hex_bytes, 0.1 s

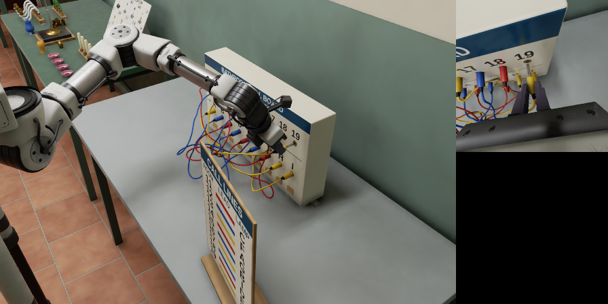R 123 672 901, 44 85 29, 55 0 -84, 14. Base. Camera 885, -1 60 80, 100 2 0

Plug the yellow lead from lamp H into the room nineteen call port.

8347F5819800800800FFF800800800
